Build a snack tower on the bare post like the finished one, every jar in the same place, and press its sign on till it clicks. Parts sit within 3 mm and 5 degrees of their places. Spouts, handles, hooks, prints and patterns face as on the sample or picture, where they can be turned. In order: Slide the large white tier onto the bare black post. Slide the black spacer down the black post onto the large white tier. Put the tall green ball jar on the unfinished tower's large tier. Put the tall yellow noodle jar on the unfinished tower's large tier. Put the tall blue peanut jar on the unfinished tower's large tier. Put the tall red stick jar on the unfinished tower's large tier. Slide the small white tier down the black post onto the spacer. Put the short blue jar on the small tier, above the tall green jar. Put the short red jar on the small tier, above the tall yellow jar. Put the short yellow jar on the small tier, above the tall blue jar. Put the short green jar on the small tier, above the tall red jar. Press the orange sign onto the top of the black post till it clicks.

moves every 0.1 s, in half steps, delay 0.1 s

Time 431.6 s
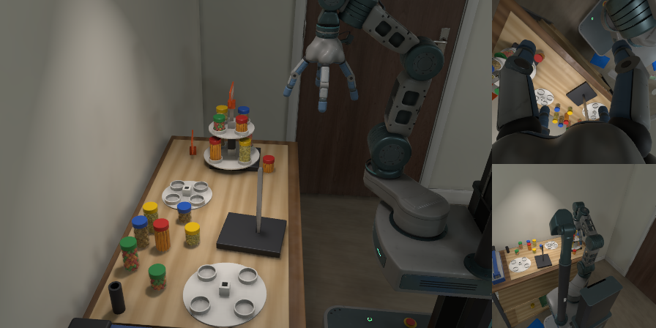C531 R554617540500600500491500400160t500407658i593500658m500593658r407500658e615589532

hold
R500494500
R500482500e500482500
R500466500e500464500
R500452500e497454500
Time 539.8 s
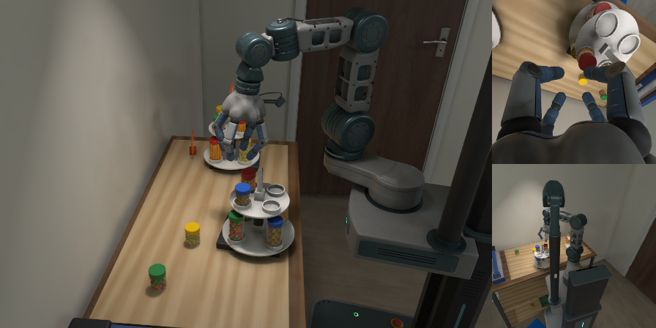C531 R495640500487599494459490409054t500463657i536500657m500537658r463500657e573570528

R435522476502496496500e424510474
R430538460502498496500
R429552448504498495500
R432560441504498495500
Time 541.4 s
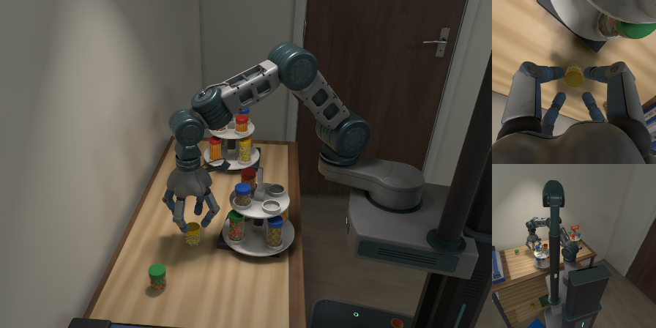C531 R468680477500600500466500406054t500463657i536500657m500537658r463500657e529586503

R500510500
R500520500
R502530499
R500532500
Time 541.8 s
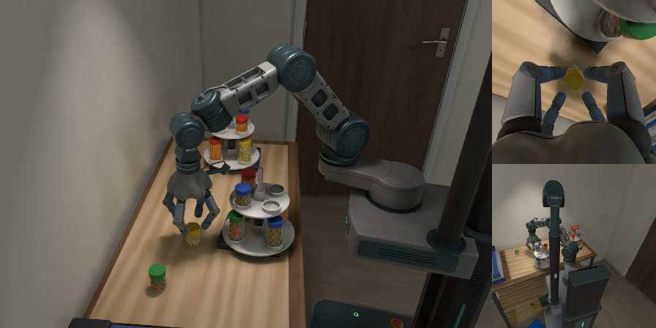C531 R468683477500600500466500406054t500463657i536500657m500537658r463500657e528586503

R500528500
R500520500
R500510500
hold
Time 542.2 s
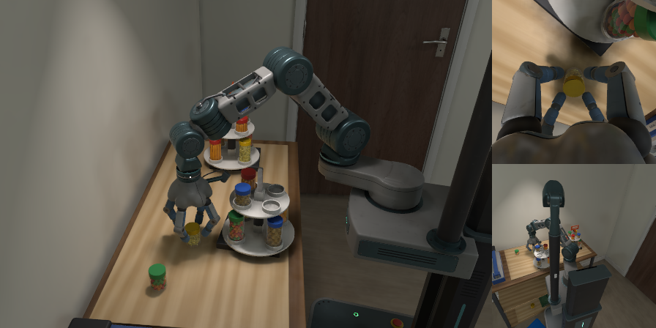C531 R468688477500600500466500406054t500463657i536500657m500537658r463500657e526588502

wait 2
Rt500504500i496500500m500494499r504500500
hold
Rt500504500r504500500
Rt500504500i496500500m500495500r504500500
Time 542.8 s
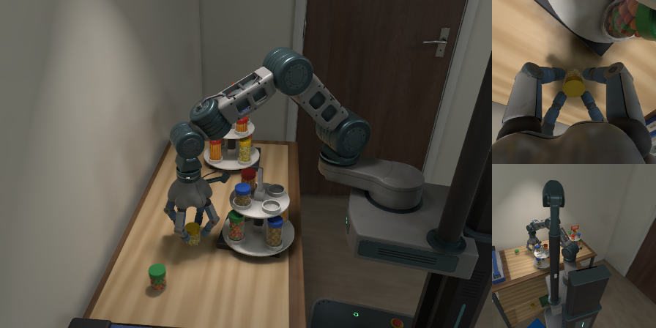C531 R468688477500600500466500406046t500467657i533500657m500532657r466500657e526588502

Rt500504500i496500500r504500500
Rt500504500m500496500r504500500
Rt500504500i496500500m500496500r504500500
Rt500504500i496500500m500496500r504500500
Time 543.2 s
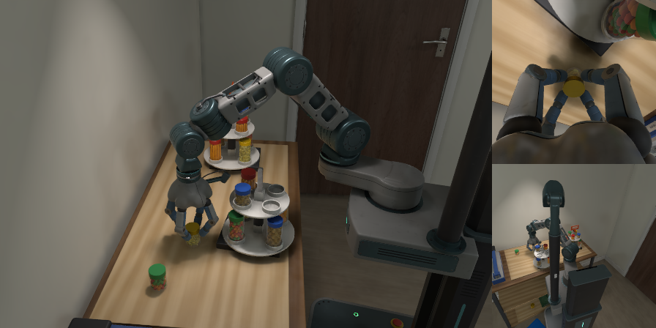C531 R468688477500600500466500406037t500471657i529500657m500528657r471500657e526588502

Rt500499500m500501500r504500500
Rt500502499i497500499m500496498r504500499
Rt500508496i489500495m500487494r511500495
Rt500514494i481500491m500479491r519500491
R500496500t500514494i480500490m500479490r520500490
R500486500i481500491
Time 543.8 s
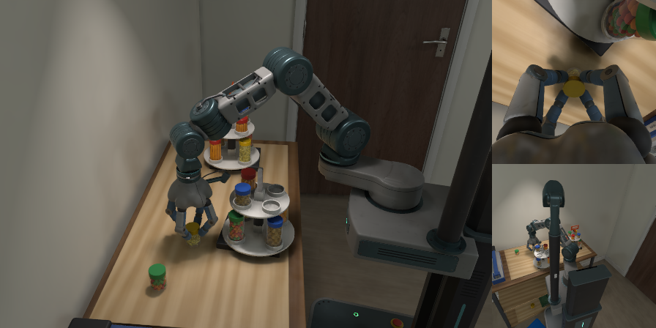C531 R468688477500600500466500406034t500473656i527500657m500526657r473500657e526588502

R502470499m500480491
R504452495
R511434484
R520418473500502500500
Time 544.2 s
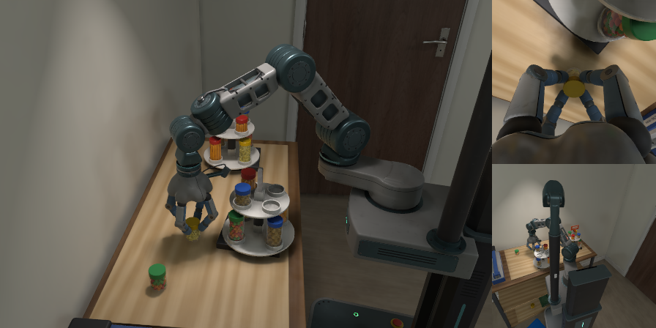C531 R468682477500600500466500406033t500473656i527500656m500526657r474500657e528586503

R530410460
R539410451499502498500
R548414447499502498500
R555418450
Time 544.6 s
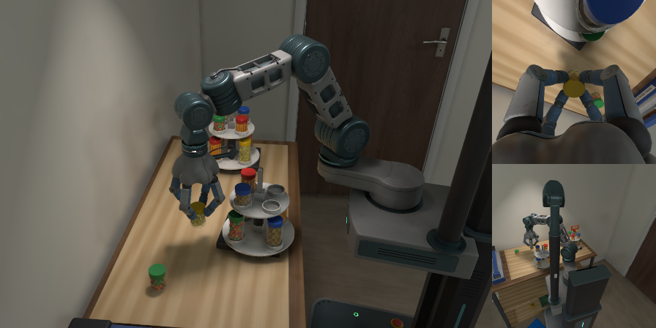C531 R474664469500600499464499407033t500473656i527500656m500526657r474500657e536580502

R567424453500502500500
R579434459502504499500
R587446470500504497500
R588458485499504498500
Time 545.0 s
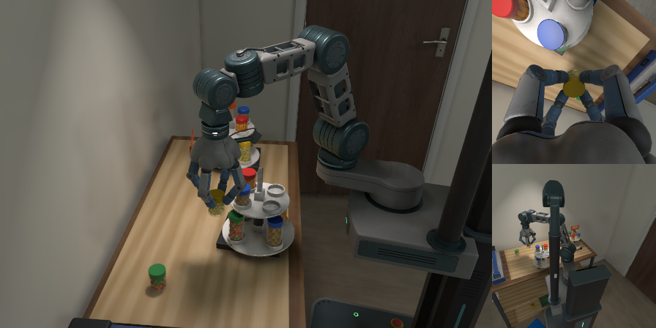C531 R488648459499600499462499407033t500473656i527500656m500526657r474500657e546574501

R585474504500506500500
R578490522502506499500
R570506538500506497500
R565522554500506497500
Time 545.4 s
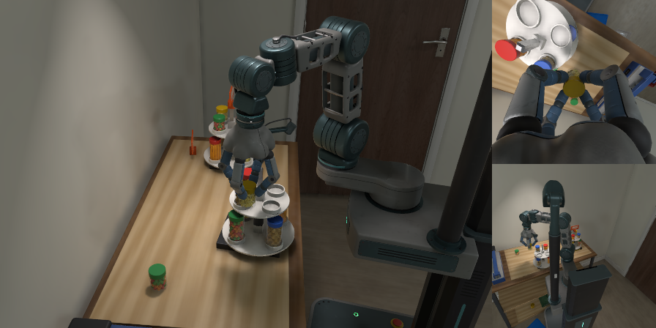C531 R506642459499600500459499409033t500473656i527500656m500526657r474500657e559571508

R556528558502506499500
R540528547502506499500
R524524532
R513520520
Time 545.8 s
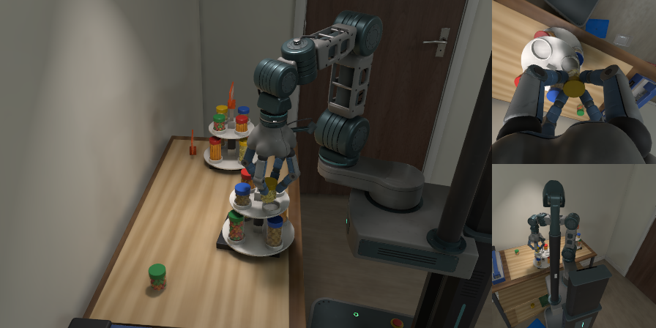C531 R517647469499600500455500411033t500473656i527500656m500526657r474500657e568570519

R506512511
R502506503
hold
hold
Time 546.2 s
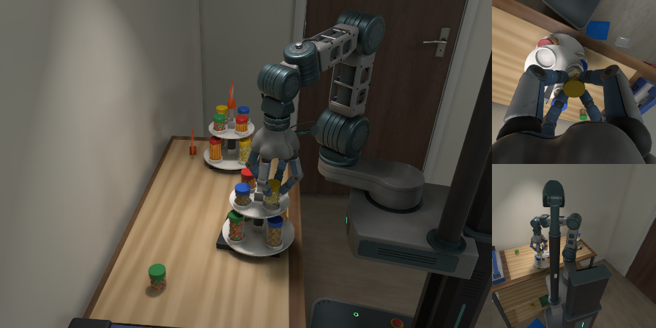C531 R519650472500600500455500411033t500473656i527500656m500526657r474500657e570570521

hold
R498502501
R498506501499500498500
R498508501
R498510501
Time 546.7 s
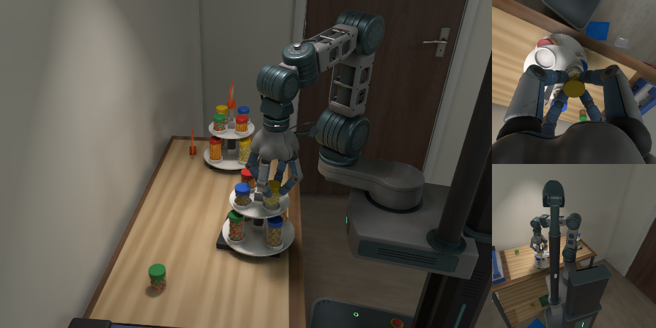C531 R519651472500600500455500411033t500473656i527500656m500526657r474500657e570570521

R500510500
R500510500
R500510500
R500510500
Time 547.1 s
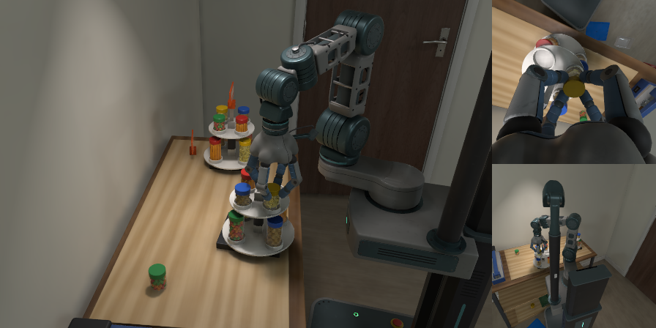C531 R519653472501600500455500411033t500473656i527500656m500526657r474500657e569570521

R500510500
R500510500
R500508500
hold
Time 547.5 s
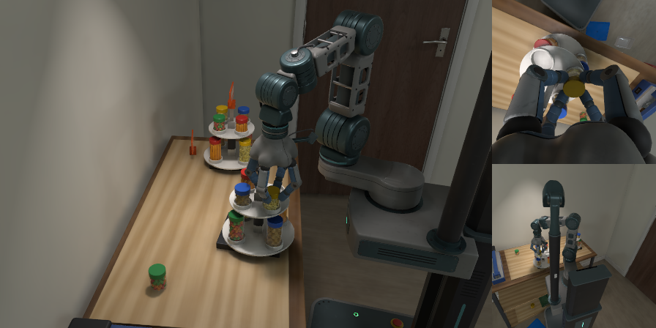C531 R519655472501600500455500411033t500473656i527500656m500526657r474500657e569570520

hold
R500498500t500509497i485500494m500485494r515500494
Rt500503499i495500498m500495498r505500498
R500498500t500499500i501500500m500501500r499500500
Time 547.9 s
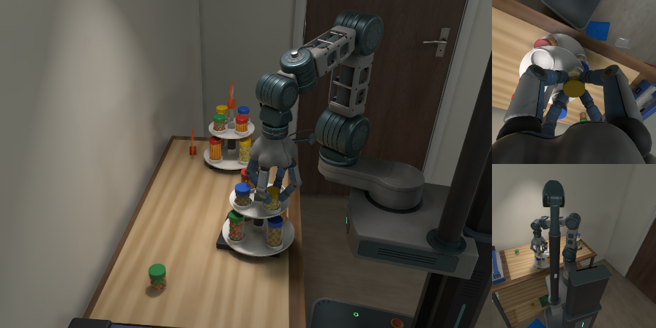C531 R519655472500600500455500411034t500473657i527500657m500526657r474500657e569570520

R500498500t500497500i503500500m500503500r497500500
R500492500t500495500i505500500m500505500r495500500
R500482500t500492500i508500500m500508500r492500500
R499466498i506500500
R495454494
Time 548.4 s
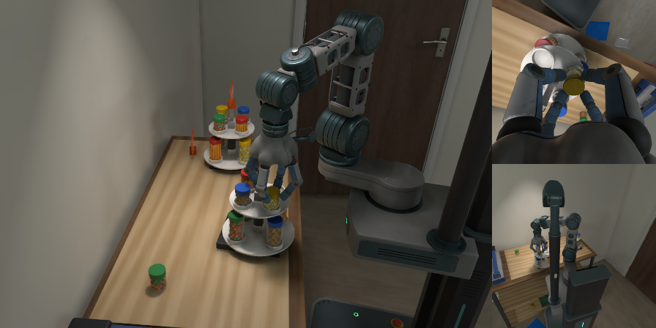C531 R519653472500600500455500411045t500467657i532500657m500532657r468500657e569570521

R483454480
R468464467500502500500e469502475
R448478446500502503500
R431490434
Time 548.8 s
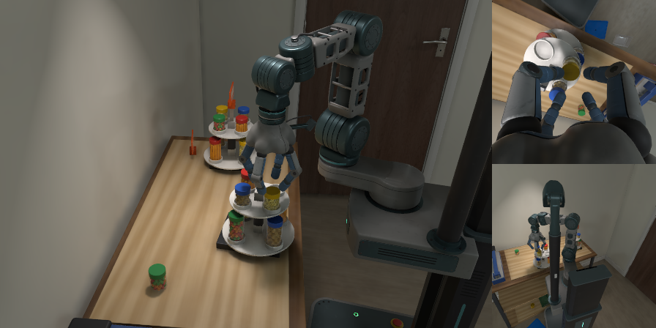C531 R515644468500600500454500411053t500463657i536500657m500536657r464500657e567570518

R418506426500502503500
R412520431500502503500
R408534443498502504500
R407546455498502507500
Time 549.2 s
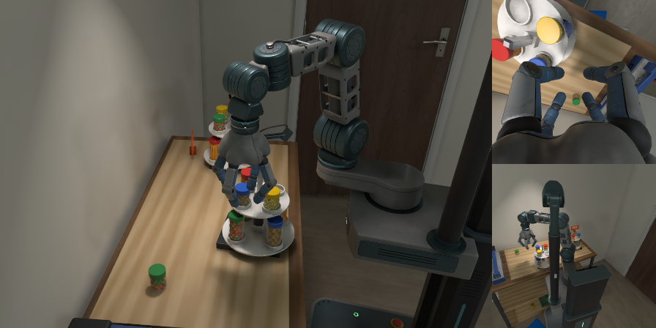C531 R499645454499600500453499412053t500463657i536500657m500536657r464500657e552573503

R407556462498502507500
R408560466498502507500
R409564471499502508500
R408568473497502510500
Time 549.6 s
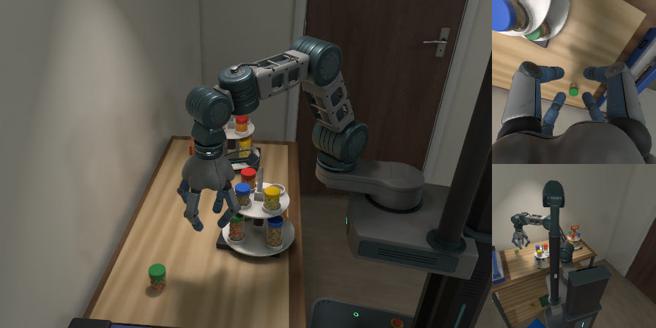C531 R479655445496600499452497412053t500463657i536500657m500536657r464500657e538580490

R412570475496502508500
R416570477498502507500
R430564480499502506500
R447554485499502506500
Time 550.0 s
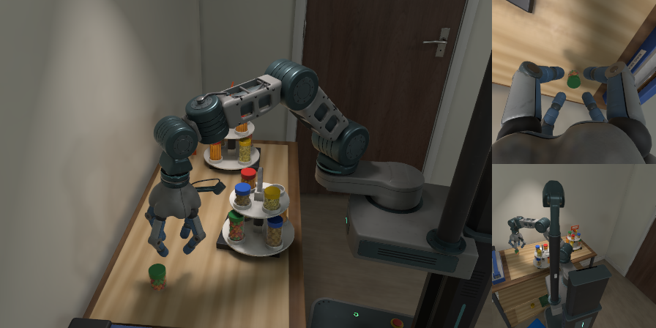C531 R461670440492600497451494413053t500463657i536500657m500536657r464500657e525591481

R465538493
R480526497
hold
R499504498
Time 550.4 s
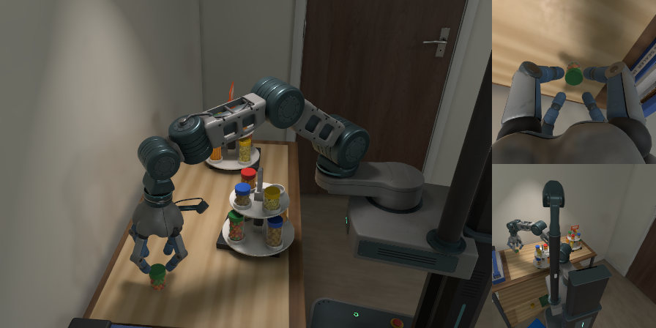C531 R452679438491600497450493414053t500463657i536500657m500536657r464500657e519598476

hold
hold
R498510501
R500522503
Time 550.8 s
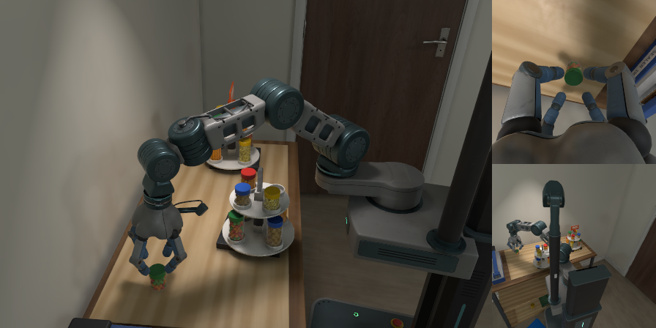C531 R452679438490599497450492414053t500463657i536500657m500536657r464500657e518598476

R500532503
R500536500
R500530500
R500522500
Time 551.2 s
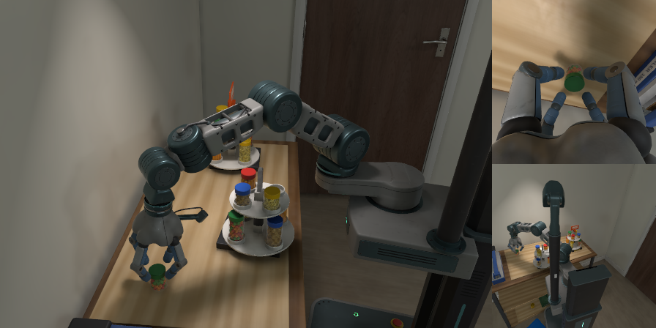C531 R452685438490599497450493414053t500463657i536500657m500536657r464500657e517600476

R500510500
hold
hold
hold
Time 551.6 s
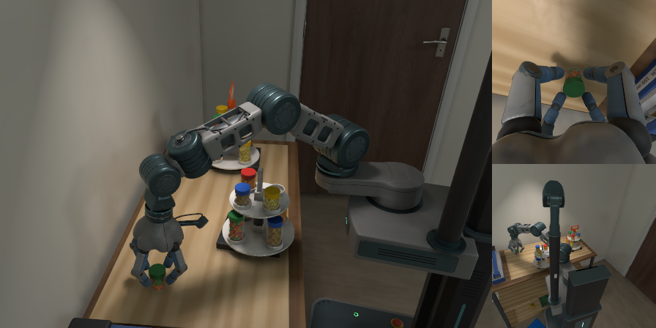C531 R452688438490599497450492414053t500463657i536500657m500536657r464500657e517601476

Rt500503500i497500500m500496500r504500500
hold
Rt500503500i497500500m500496500r504500500
Rt500503500i497500500m500496500r504500500
Rt500503501i497500501m500496501r504500501
Rt500503501i497500501m500496501r504500501
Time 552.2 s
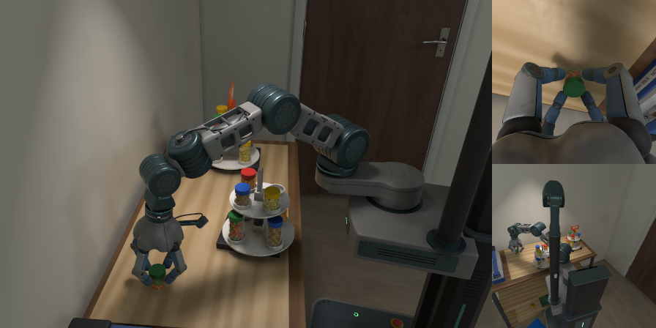C531 R452688438490599497450492414046t500467657i533500657m500532657r468500657e517601476

Rt500504500i496500500m500495500r505500500
Rt500505500i495500500m500494500r506500500
Rt500505500i495500500m500494500r506500500
Rt500502499i496500499m500496498r505500498
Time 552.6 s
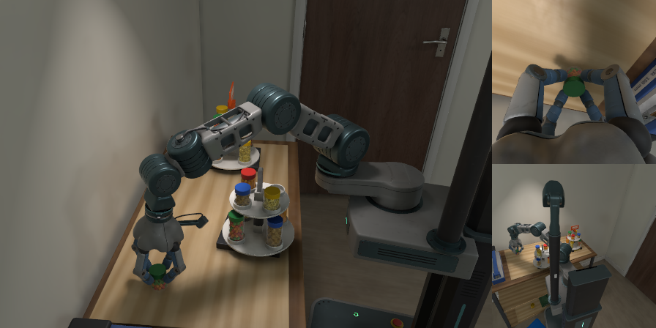C531 R452688438490599497450492414036t500471658i529500658m500527658r473500658e517601476

Rt500507497i488500495m500487494r513500494
Rt500512494i480500491m500480490r520500490
R500496500t500514494i479500490m500478489r522500489
R500486500t500513494i479500490
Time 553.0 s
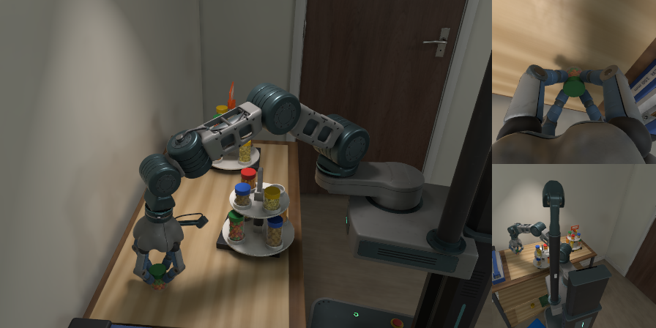C531 R452688438490599497450493414034t500473657i527500658m500526657r474500658e517601476

R504468502
R512450506
R528434514499500498500
R547422520498498497500
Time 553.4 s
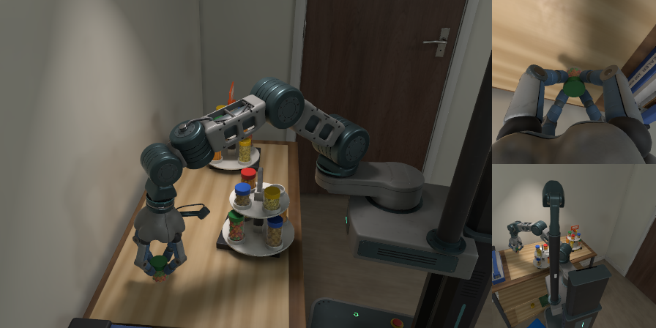C531 R454680438490599497450492414033t500473657i527500657m500526657r475500657e519598477

R563416525498498497500
R573416531498498497500
R577418533498498494500
R579420533498498494500
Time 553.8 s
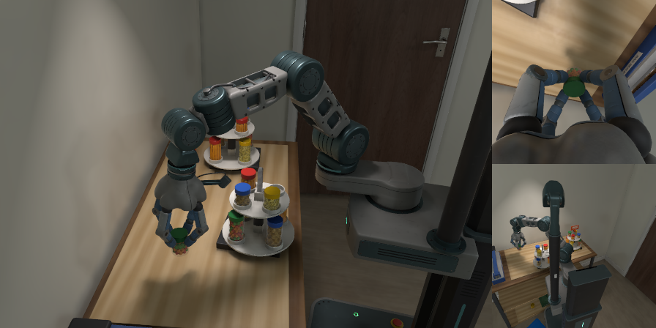C531 R467663444491599495451491413033t500473657i527500657m500526657r475500657e529586486

R582424534498498494500
R586428536e564466562
R587432540498500497500e566470566
R589438543498498497500
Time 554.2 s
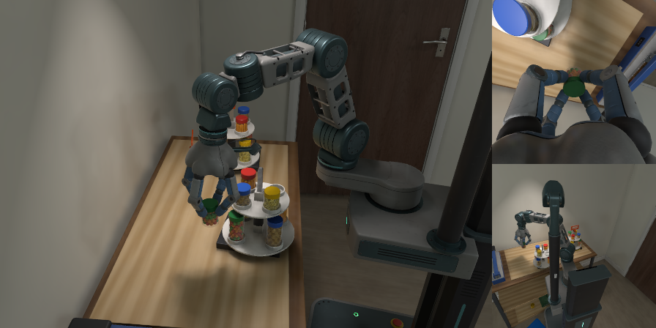C531 R484647451494600493452491413033t500473657i527500657m500526657r475500657e543576498

R593444545498498497500
R596450549
R596456556
R594464560499498498500
